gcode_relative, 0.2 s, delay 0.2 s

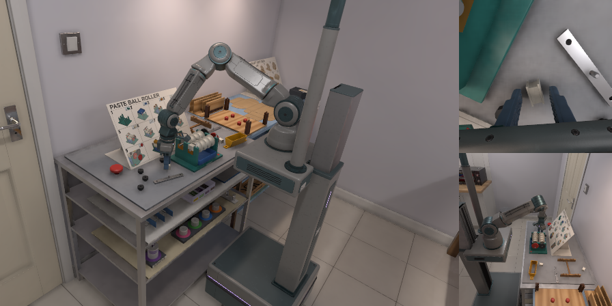R 454 324 37, 0 0 -100, -58 81 0, 39. Base. Camera -427 1211 804, 47 -74 -48, -80 -58 12

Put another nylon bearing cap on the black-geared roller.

G91 G1 X0.0 Y0.0 Z0.0 A0.0 B0.0 C0.0 S0.0
